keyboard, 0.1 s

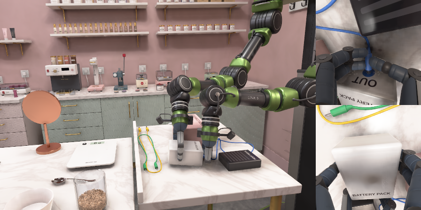R 66 356 745, -4 100 0, 3 0 100, 84, tips 0 -51 145, 12 50 146, -12 50 146. L 169 392 745, 1 95 31, -21 30 -93, 2, tips 0 9 125, 12 -10 133, -12 -9 130. Base. Camera 401, -1 24 97, 100 3 0

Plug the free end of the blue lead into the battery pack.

R> a5 r1 x15 L> d5 x2
